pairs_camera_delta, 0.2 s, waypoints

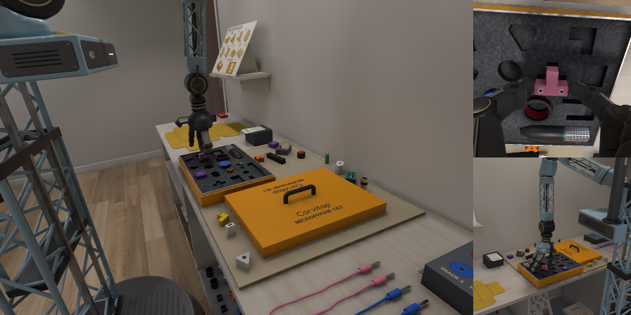R -134 -26 1108, 7 92 39, -38 -34 86, 45, tips 0 -36 176, 30 113 166, 0 32 178, -30 113 167. Base. Camera 1242, -9 -92 -39

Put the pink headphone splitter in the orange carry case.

position x=+0 y=+11 z=+6 rotation rx=-0.4 ry=-0.7 rz=+0.5 grip=-1 index index_x=+0 index_y=+1 index_z=-1 ring ring_x=+0 ring_y=+2 ring_z=+0 | base forward=+0 left=+0 turn_left=+0.0
